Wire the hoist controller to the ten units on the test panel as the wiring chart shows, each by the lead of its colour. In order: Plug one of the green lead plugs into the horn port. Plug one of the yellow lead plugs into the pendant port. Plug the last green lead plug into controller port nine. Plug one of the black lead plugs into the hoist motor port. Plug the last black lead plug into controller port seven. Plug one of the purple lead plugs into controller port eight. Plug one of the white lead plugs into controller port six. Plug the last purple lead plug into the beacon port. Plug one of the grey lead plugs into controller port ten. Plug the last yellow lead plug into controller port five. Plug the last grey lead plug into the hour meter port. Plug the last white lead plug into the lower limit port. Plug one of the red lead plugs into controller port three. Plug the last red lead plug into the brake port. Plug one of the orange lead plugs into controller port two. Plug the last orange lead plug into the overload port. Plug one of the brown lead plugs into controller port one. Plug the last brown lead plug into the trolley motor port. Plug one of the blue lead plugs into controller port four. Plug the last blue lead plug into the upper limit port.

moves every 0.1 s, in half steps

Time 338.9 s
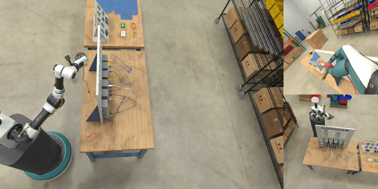C562 R423801483468539586594500535003t515533624i516557625m506545563r490543556l478542551e380853412

hold
hold
hold
hold
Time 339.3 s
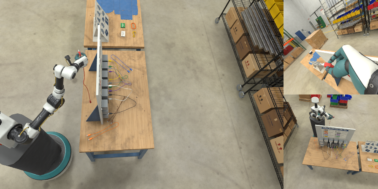C562 R423801483468539586594500535003t515533624i516557625m506545563r490543556l478542551e380853412

hold
hold
hold
hold
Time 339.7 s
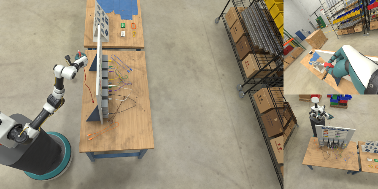C562 R423801483468539586594500535003t515533624i516557625m506545563r490543556l478542551e380853412

hold
hold
hold
hold
